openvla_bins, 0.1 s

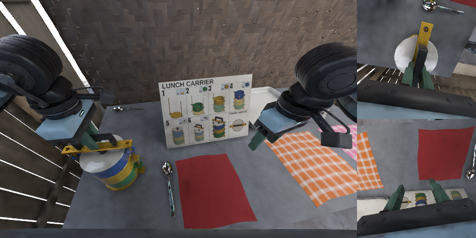R 244 66 344, 0 69 72, -94 25 -24, 61. L -232 64 329, 0 69 72, 13 71 -69, 15. Base. Head 0 46. Camera 1306, 0 -70 -72

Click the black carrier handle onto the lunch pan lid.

128 128 128 128 128 128 140 128 129 129 128 128 128 0 128 128 128 128 128
